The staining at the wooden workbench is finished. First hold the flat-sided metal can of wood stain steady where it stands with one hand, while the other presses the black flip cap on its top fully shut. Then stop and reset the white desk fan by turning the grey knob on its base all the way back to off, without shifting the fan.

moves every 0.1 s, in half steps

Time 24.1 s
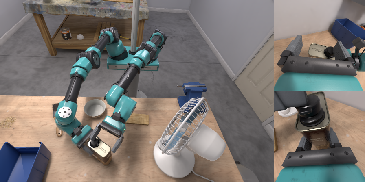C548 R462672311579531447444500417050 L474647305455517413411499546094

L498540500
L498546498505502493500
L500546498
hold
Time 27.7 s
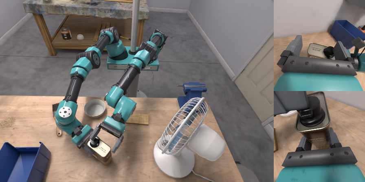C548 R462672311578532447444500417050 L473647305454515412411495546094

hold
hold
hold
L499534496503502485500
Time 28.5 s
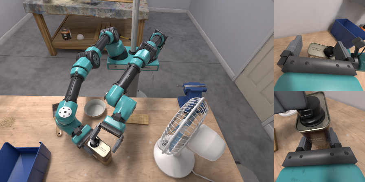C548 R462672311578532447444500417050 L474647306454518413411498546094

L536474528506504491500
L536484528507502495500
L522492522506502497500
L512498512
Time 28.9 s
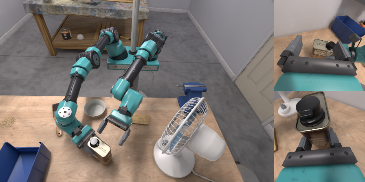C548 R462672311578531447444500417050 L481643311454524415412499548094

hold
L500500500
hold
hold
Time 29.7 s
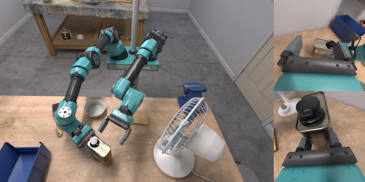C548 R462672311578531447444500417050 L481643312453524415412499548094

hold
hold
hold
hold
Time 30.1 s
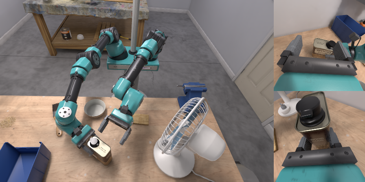C548 R462672311578531447444500417050 L481643312453524415412499548094

hold
hold
hold
hold
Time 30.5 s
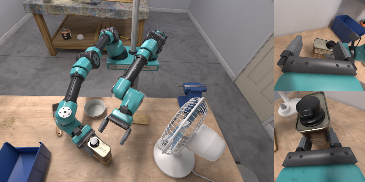C548 R462672311578531447444500417050 L481643312453524415412499548094

hold
hold
hold
hold
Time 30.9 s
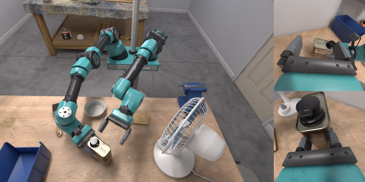C548 R462672311578531447444500417050 L481643312453524415412499548094

hold
hold
hold
hold
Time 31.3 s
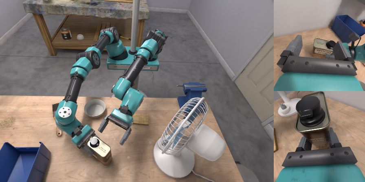C548 R462672311578531447444500417050 L481643312453524415412499548094

hold
hold
hold
hold
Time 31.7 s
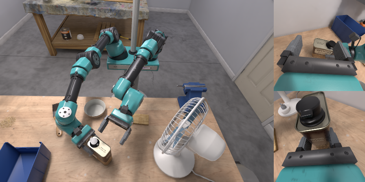C548 R462672311578531447444500417050 L481643312453524415412499548094

hold
hold
hold
hold
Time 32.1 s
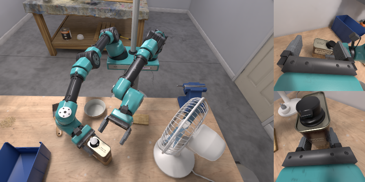C548 R462672311578531447444500417050 L481643312453524415412499548094

hold
hold
hold
hold
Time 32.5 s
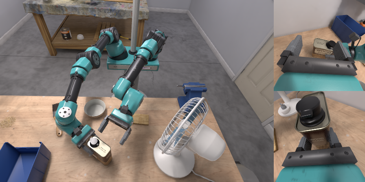C548 R462672311578531447444500417050 L481643312453524415412499548094

hold
hold
hold
hold
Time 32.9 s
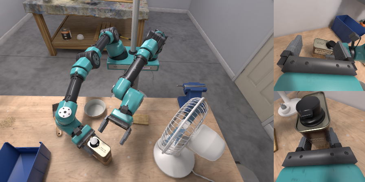C548 R462672311578531447444500417050 L481643312453524415412499548094

hold
hold
hold
hold
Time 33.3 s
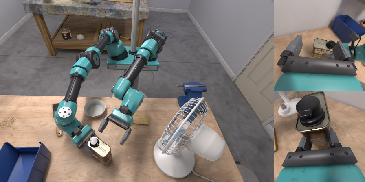C548 R462672311578531447444500417050 L481643312453524415412499548094

hold
hold
hold
R500500500500500498540 L507496507502500500500
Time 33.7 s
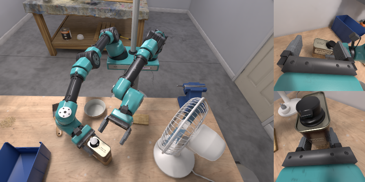C548 R462672311578531447444500417050 L481643312453524415412499548094

R500500500500500498540 L517488515502498502500
R500500500500500500540 L532476529505498503500
R500500500500500500532 L542470543505498503500
R496498503 L555464557505498505500
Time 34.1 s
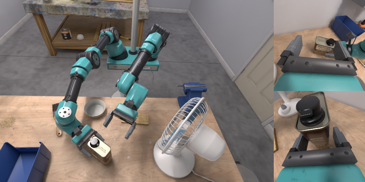C548 R462672311579531447444500417080 L487638318454525415412496547094

R489498506 L564460570507498505500
R480494512 L569456575507496505500
R471492518502500500500 L567460575507496505500
R458482526502500502500 L567460577505496503500
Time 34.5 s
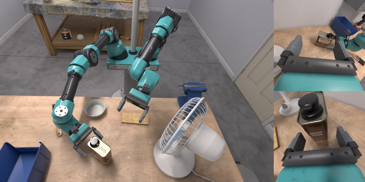C548 R458671313579531447444500417094 L501630334455527415411491544094

R455474531501502506500 L565460577504498501500
R462462525496504509500 L563460576504498501500
R478450514492508512500 L565462576504496501500
R500440502487512517500 L565462576502496502500
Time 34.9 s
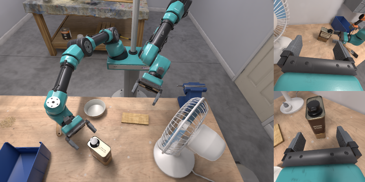C548 R450663318575534443441495419094 L516621351457529414410489541094

R521432492482516522500 L565462576502498502500
R541434490480518522500 L565464576502498502500
R555440492482520522500 L563462578500498500500
R572452495483522519500 L563462578500496500500
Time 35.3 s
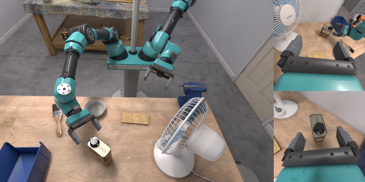C548 R456650317563536431435477428094 L528614365458529414409487540094

R586464501485524517500 L565462577
R592480505490524514500 L565462576500498498500
R599492510494524509500 L565460579500498498500
R598506512495522505500 L561462576500498498500
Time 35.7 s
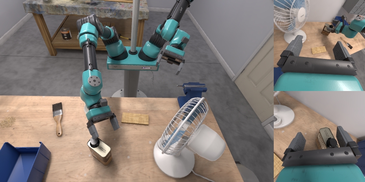C548 R478644317544535417426462445094 L543605385461529413408488537094

R603516516498522500500 L563462578499496496500
R601522516502524498500 L563464578499496496500
R597526517501524496500 L563462578497498496500
R597530519501524492500 L564464580497498494500
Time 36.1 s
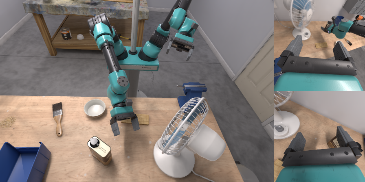C548 R499648321529534411417462459094 L557596402464529411407491535094

R595534521502524489500 L561466578497496494500
R598532523502526487500 L556470571499496494500
R591534522501526486500 L543476559499498494500
R592536526501526482500 L530482543
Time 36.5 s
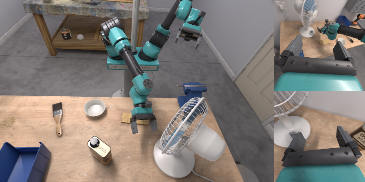C548 R520655325515533407408471475094 L569590417467529410406496533094

R590534526502528479500 L519490527500498498500
R588534526502528479500 L510496510
R582532528500528478500
R570528526498524480500
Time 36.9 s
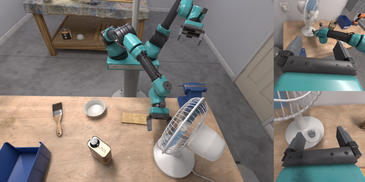C548 R539663331500533405401487495094 L571588421468529410405497532094

R557522522499520482500
R537516515500514488500
R524510510499508492500
R511504504499504496500
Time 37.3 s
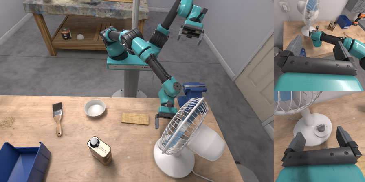C548 R548666335493532406400497507094 L571588421468529410405497532094

hold
hold
hold
hold
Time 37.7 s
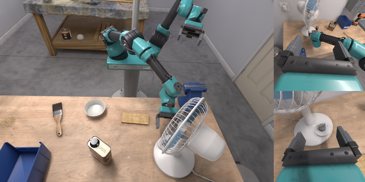C548 R549666335493532406400498507094 L571588421468529410405497532094

hold
hold
hold
hold
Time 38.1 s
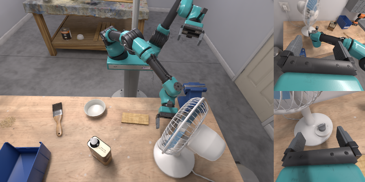C548 R549666335493532406400498507094 L571588421468529410405497532094

hold
hold
hold
hold
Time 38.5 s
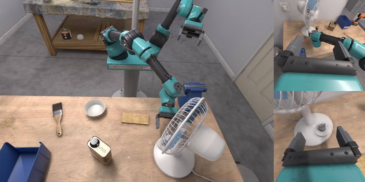C548 R549666335493532406400498507094 L571588421468529410405497532094

hold
hold
hold
hold
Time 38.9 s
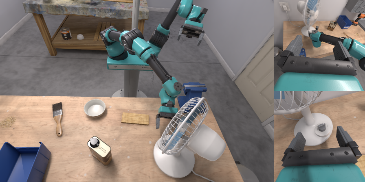C548 R549666335493532406400498507094 L571588421468529410405497532094

hold
hold
hold
hold
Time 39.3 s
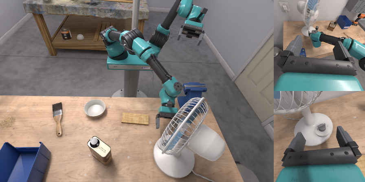C548 R549666335493532406400498507094 L571588421468529410405497532094

hold
hold
hold
hold
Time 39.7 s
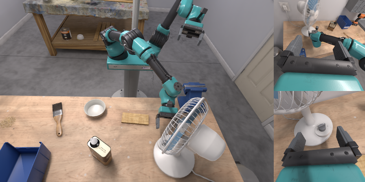C548 R549666335493532406400498507094 L571588421468529410405497532094

hold
hold
hold
hold
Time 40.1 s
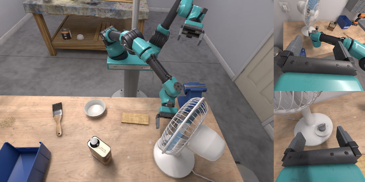C548 R549666335493532406400498507094 L571588421468529410405497532094

R499504492500500500460
R497508482500498500460
R494516467498496498461
R491520453495496497500
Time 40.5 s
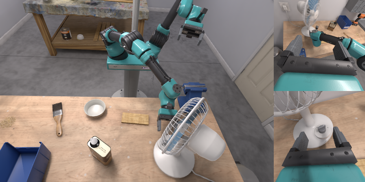C548 R548668331494532405400498506071 L571588421468529410405497532094

R490526447496496499500
R491522451496496499500
R492518459496496499500
R494514469496498499500
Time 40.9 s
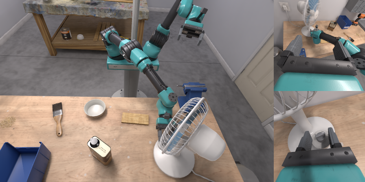C548 R546672321496529404400499503050 L571588421468529410405497532094

R499508484
R498504490498500498500
R499502496
hold
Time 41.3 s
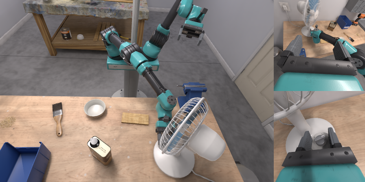C548 R546674318497527404400500503050 L571588421468529410405497532094

hold
hold
hold
hold
